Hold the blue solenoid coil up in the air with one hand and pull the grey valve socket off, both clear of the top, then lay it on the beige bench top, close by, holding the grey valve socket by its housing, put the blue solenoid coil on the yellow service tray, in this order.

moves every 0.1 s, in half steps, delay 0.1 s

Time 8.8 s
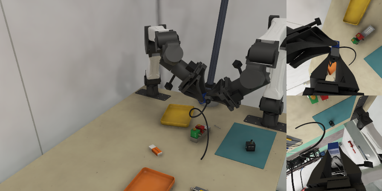C525 R546611474576560476553463576029 L550608470424561523559579486020

hold
R484538520520504508500 L498486486494498506500
R465558541534508515500 L500478474486494506500
R453572561548510521500 L499470466478494502500
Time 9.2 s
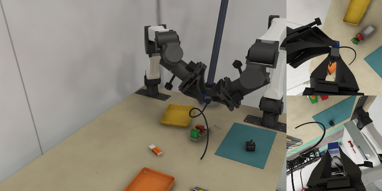C525 R546611474576561476554463576029 L550608470424561523559579486020

R441582581560514525500 L499464458468494499500
R430590599573516531500 L499454450464494497500
R418598613583518535500 L501450444462492501500
R418598617585518535500 L503452442472488518500
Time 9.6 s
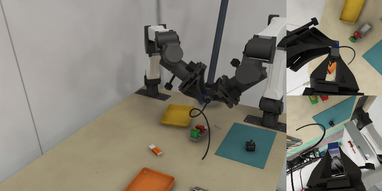C525 R545612474575562476554463575029 L550607470430568520565573479020

R418598617 L503456442487482536500
L503458442493476546500
R422598617585516535500 L505456442491474546500
L507452442478480524500
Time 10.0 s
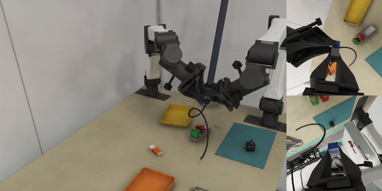C525 R544613475575562477555462575029 L550608470421558522556582487021

L505450440466488503500
L503446440458492489500
R418592615 L499448440458494489500
L499452442470490508500
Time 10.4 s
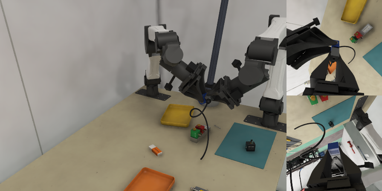C525 R545612475575562477554463576028 L551608469428566520563575481020

L499454444485484532500
L499456444493478546500
L503458446493476546500
L503456446480482524500
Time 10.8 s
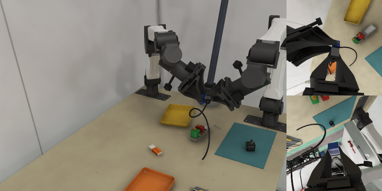C525 R544612474575562476554463575028 L551607469421557521556582487020

L503452444468488501500
L501450444458494487500
L499450444458496485500
L497452446462496495500
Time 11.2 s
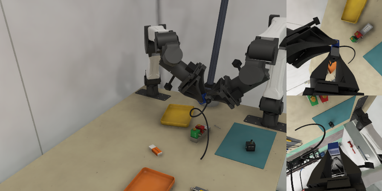C525 R544613476574564478555461574028 L551607469427566518563575480020

hold
hold
L500500492
hold
